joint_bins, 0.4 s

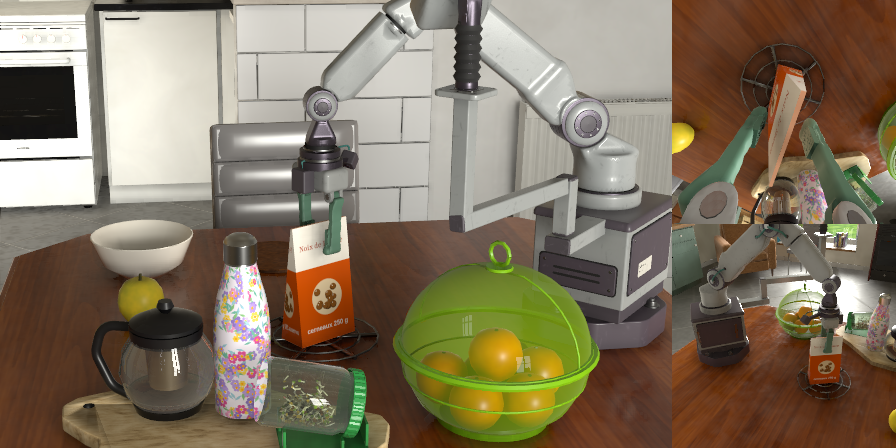R joints -46 45 91 0 44 -31, 323 335 170, 0 0 -100, -97 23 0, 43. Camera -688 1673 719, 56 -77 -30, -81 -59 1

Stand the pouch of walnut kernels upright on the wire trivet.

128 105 117 128 162 128 176
